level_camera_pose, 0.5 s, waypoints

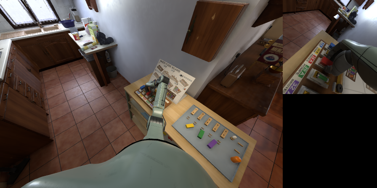R 81 719 638, 0 100 0, -63 0 78, 24, tips 19 32 149, 31 75 150, 9 74 150, -14 52 67. Base. Camera 1614, 0 76 65, 100 0 0
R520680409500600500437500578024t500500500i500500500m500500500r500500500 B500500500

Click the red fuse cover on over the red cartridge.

R522673407500600500442500582035t500494500i500508500m500509500r500499504
